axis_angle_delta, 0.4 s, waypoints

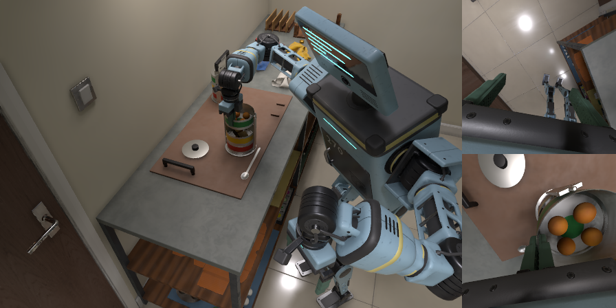R 360 -404 196, 0 0 -100, -83 -56 0, 3. L 498 340 358, 0 0 -100, 0 -100 0, 110. Base. Camera 779 627 1077, -27 -67 -69, -92 40 -4

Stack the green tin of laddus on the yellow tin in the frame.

right position: -0.1 0.0 -3.1; rotation: -0.09 -0.16 0.98 0.6; gripper: 0.0
left position: 0.0 0.0 0.0; rotation: 1.00 -0.06 -0.05 0.1
base: 0.0 0.0 0.0
